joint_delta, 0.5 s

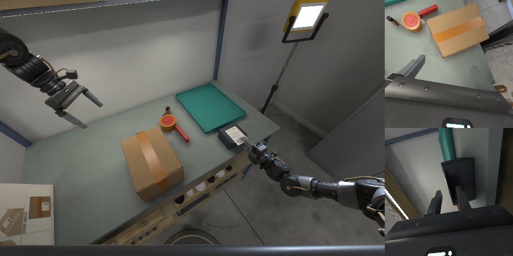R joints 38 48 -97 83 43 2 -26, 588 -276 927, 86 49 -14, -13 -6 -99, 34. L joints 114 54 -118 84 -70 40 29, 539 387 1181, -4 -47 -88, -100 8 0, 109. Torso joints 884. Base. Head 0 49. Camera 127 0 1577, 65 0 -76, 0 -100 0

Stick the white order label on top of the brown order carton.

R500499501499500501501466 L499499500498500501499500 B500500500
